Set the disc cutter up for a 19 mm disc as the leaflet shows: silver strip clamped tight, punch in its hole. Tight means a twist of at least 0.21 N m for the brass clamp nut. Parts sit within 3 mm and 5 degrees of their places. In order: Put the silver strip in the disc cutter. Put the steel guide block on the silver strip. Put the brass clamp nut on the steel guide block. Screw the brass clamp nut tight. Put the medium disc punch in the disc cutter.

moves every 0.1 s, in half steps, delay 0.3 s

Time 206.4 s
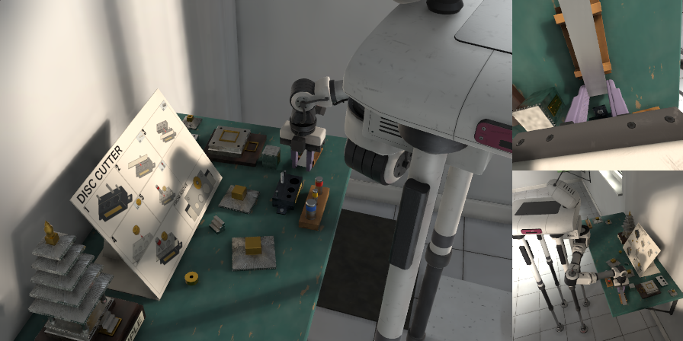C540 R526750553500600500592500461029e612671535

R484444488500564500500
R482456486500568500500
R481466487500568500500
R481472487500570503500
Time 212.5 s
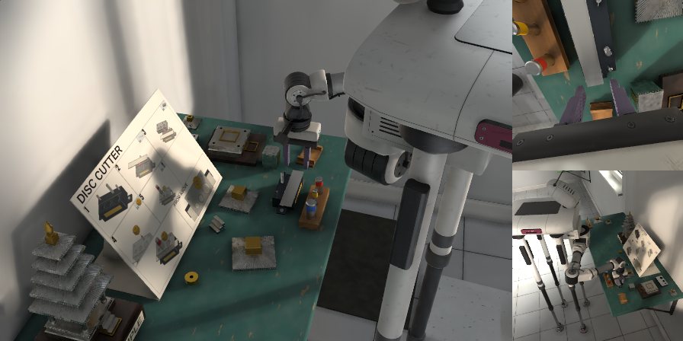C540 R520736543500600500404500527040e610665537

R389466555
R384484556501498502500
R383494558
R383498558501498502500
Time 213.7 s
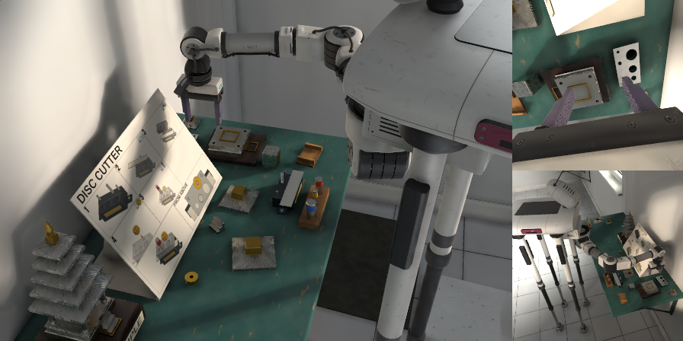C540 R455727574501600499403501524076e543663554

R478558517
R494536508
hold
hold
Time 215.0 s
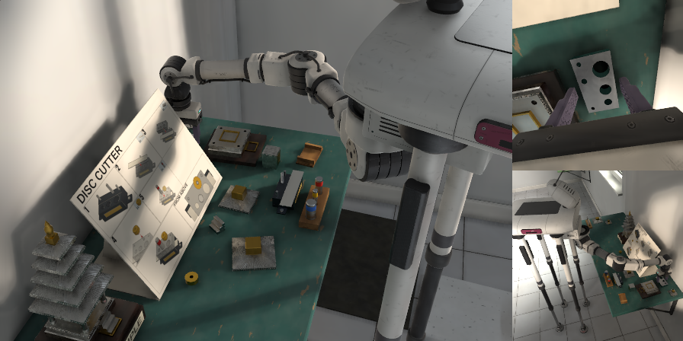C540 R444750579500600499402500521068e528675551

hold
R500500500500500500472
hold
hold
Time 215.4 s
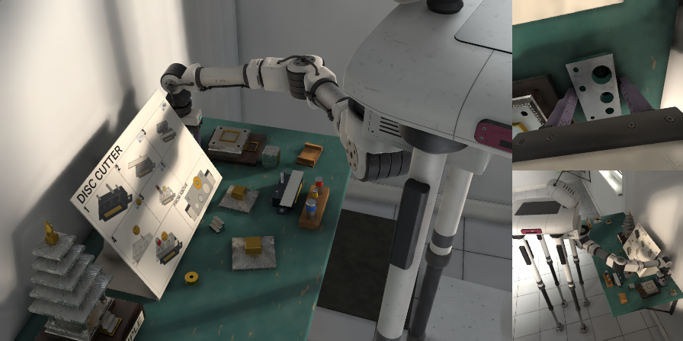C540 R444754579500600499402500521068e528678550

hold
hold
hold
hold
hold
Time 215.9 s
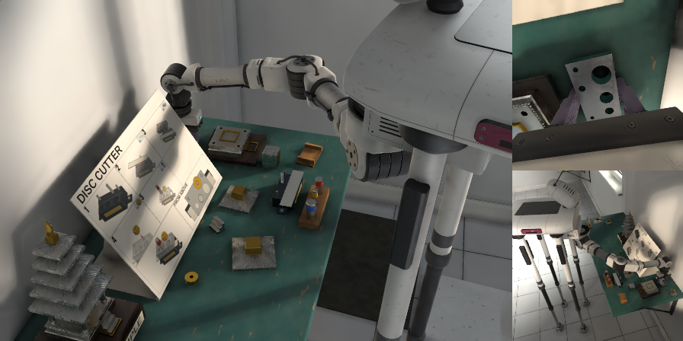C540 R444754579500600499402501521056e528678550

R500478500
R500452500
R503424503500492500500
R511408504500478500500
R524412503500456500500
R533424501500438500500e542466514
R543440497502430499500e547476512
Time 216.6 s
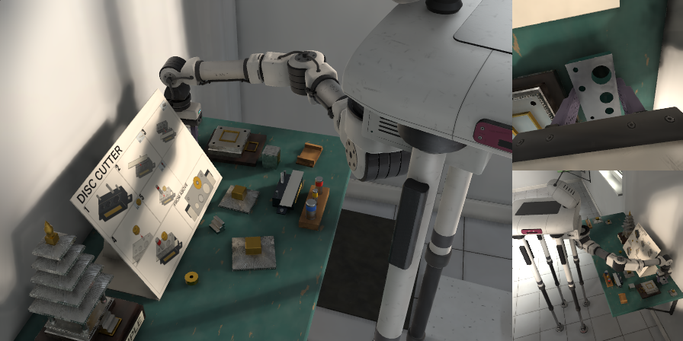C540 R444745579501600499402501518056e530672551

R546450492502428499500
R549458486502428499500
R549464483500428500500
R551472479499428498500
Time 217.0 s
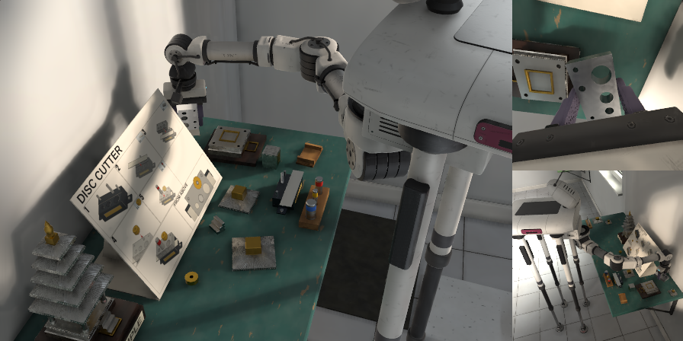C540 R451731579500600500403500476056e539666554

R553478475499428498500
R554484474502428499500
R556488472500428500500
R554492474500430500500
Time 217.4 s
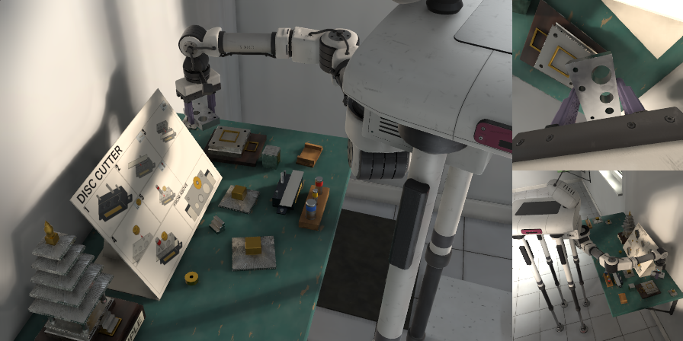C540 R460726576500600500423500436056e548663555

R550494478499434498500
R538496483500448497500
R528496486500462497500
R515496492500480500500
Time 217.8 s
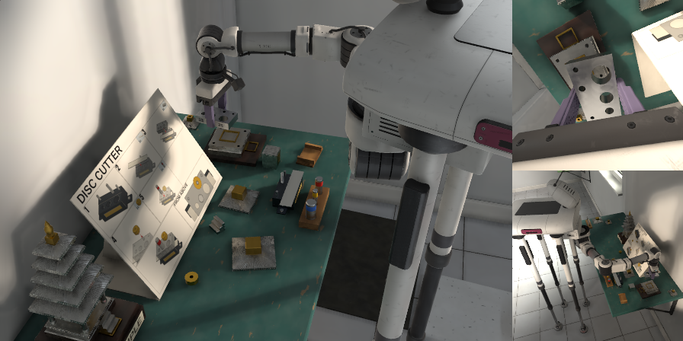C540 R472724570499600500469500405056e563662555

R506496498
hold
hold
B495500500
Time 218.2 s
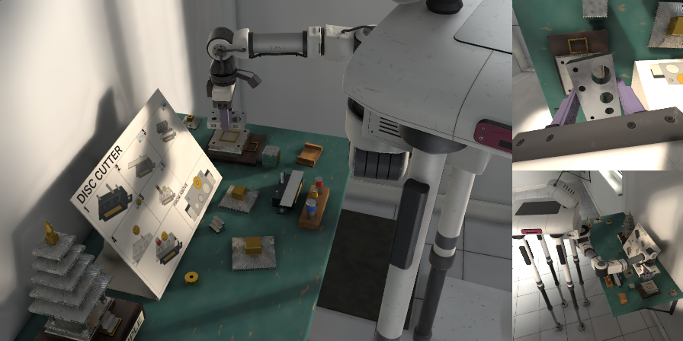C540 R477724568500600500491500400056e566662554

B484501500
B468501500
B453502500
B444502500
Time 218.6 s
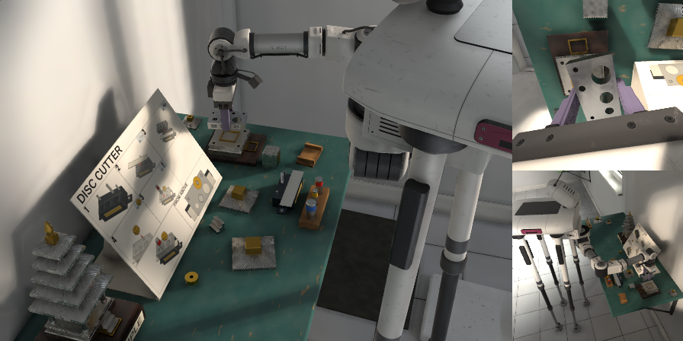C540 R478724567500600499491500400056e568662553

B443503500
B449503500
B461502501
B478501501
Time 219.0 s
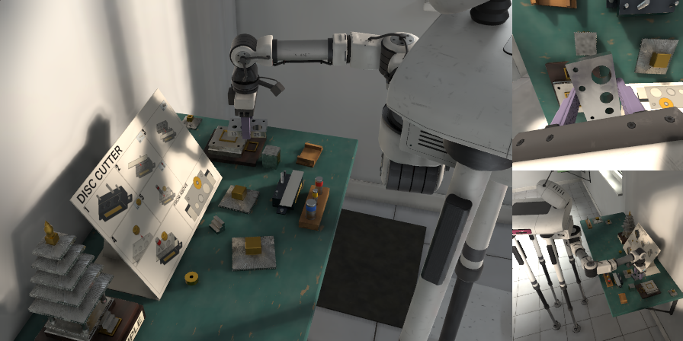C540 R493724557500600500491500400056e580662545

hold
hold
hold
hold
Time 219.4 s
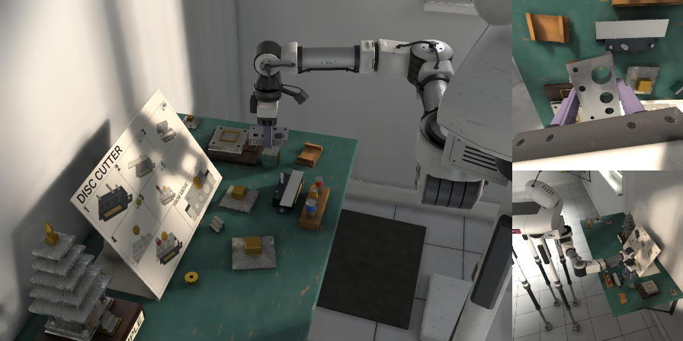C540 R504723548500600500492500400056e593662535

hold
hold
hold
R505494493500488500500
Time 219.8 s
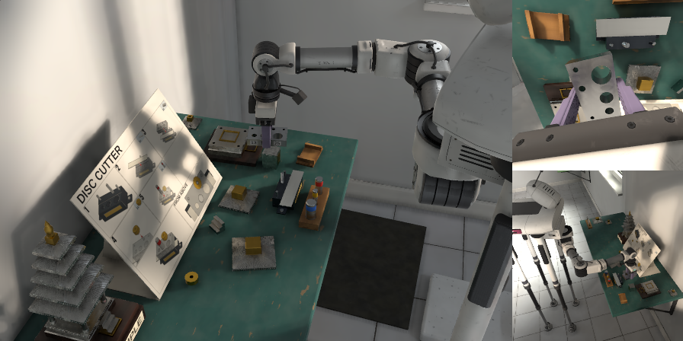C540 R503724549500600500491500400056e593662535

R509492486500472500500
R516492478500454500500
R519494473500444500500
R523496469500436500500
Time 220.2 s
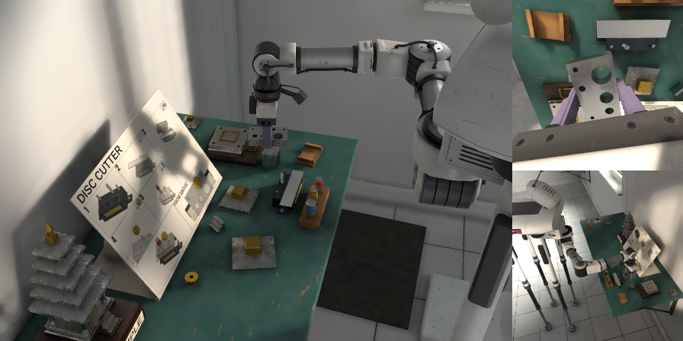C540 R504724548500600500497500400056e593662535

R523498469500432500500
R523500469500430500500
R524504466500430497500
R524510466500430497500
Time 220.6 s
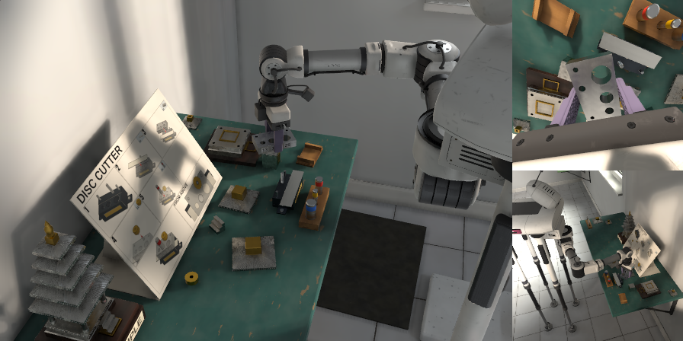C540 R508723543500600500536500407056e598662534

R524516466499432498500
R523524469500434500500
R520530472500438500500
R516536478500452500500
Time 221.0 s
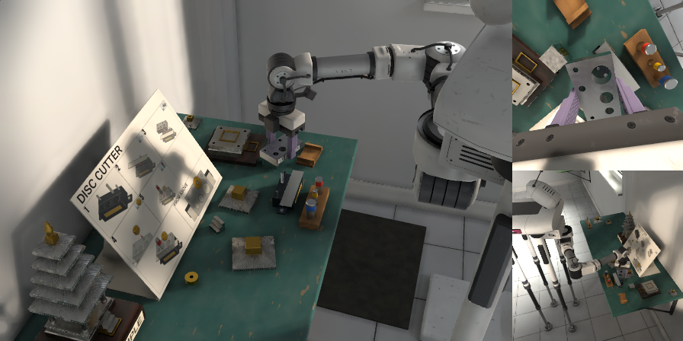C540 R513726535500600500580500440056e604663533

R511536485499470498500
R508524493500486500500
hold
hold
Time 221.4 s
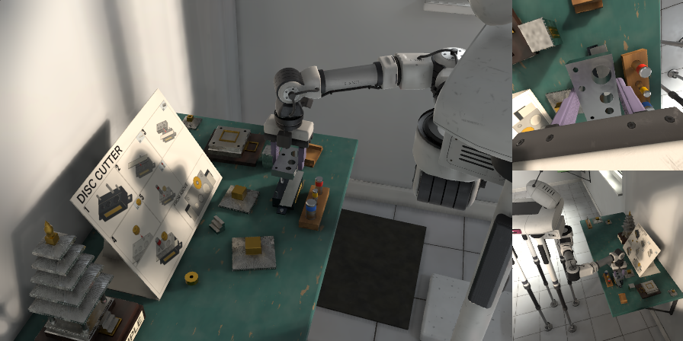C540 R516734531500600500595500470056e607667532

R500494500500500500500
hold
R499496498
R498496494
R496496490
R496496490
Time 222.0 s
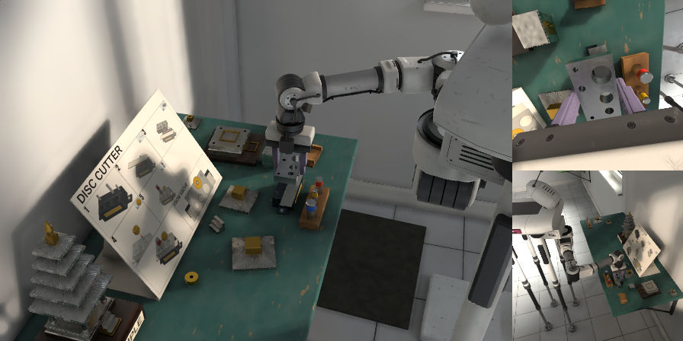C540 R517735531500600500596500472056e607667532

R496496490498500501500
R498498491e497508500
R499498490e500510503
R499496490
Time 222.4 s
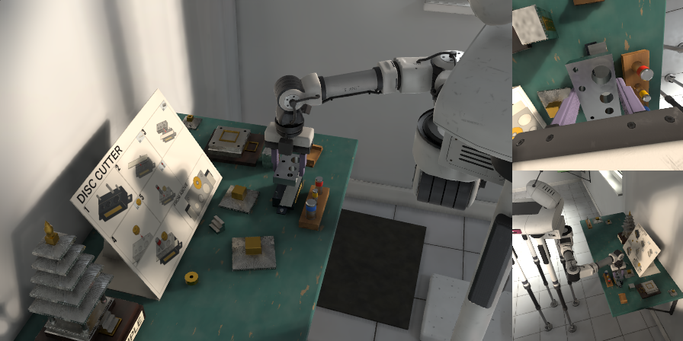C540 R516735529500600500596500472056e607667532

R498498491
R499502496
R499506498
R500506500
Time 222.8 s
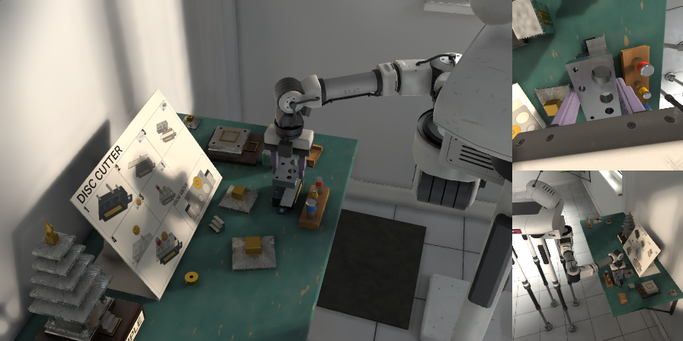C540 R516736527500600499596500472056e606669532

R500508500
R500508500
R500506500
R500506500
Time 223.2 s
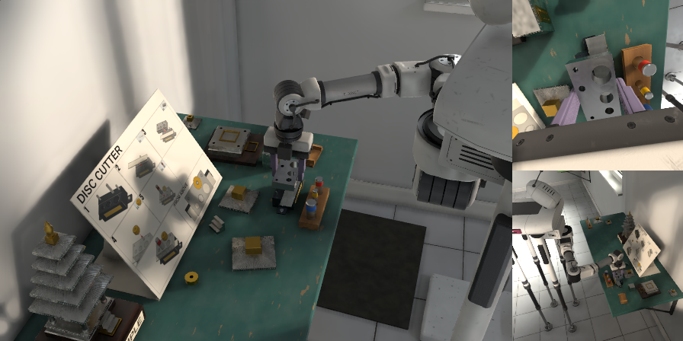C540 R515738527500600499596500472056e606670532

R502506499
R502508499
R500508500
R500508500
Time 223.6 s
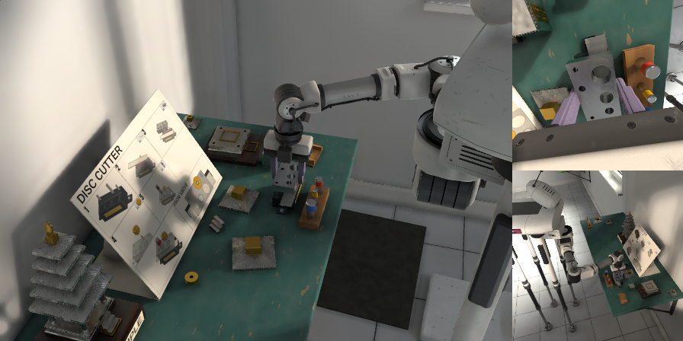C540 R515740527500600499596500472056e606671532

R500506500
R500506500
R500506500
R500506500
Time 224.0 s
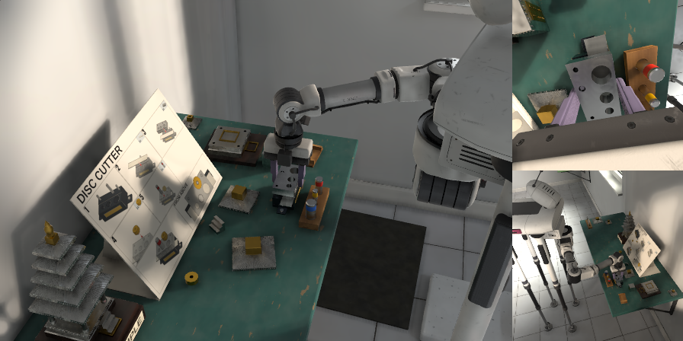C540 R515742527500600499596500472056e606672532

R500506500
R500508500
hold
R500500500500500500500
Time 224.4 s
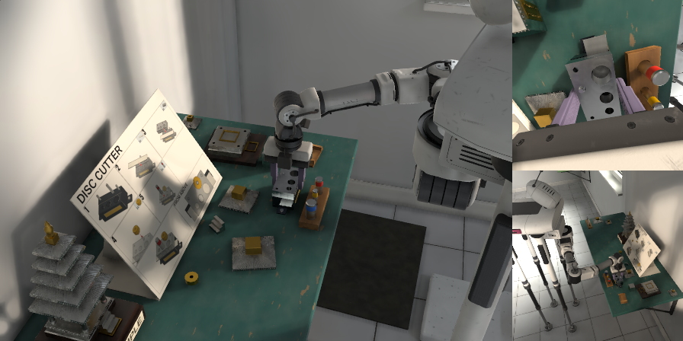C540 R515744527500600499596500472056e606673532

hold
hold
R500496500500500500500
hold
hold
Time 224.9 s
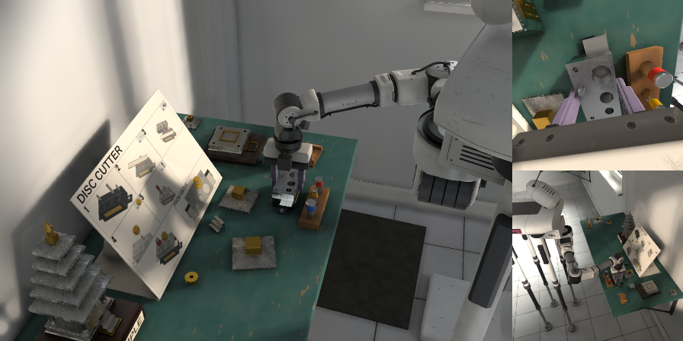C540 R515746527500600498596499472056e605674532

hold
R500500500500500500511
hold
hold
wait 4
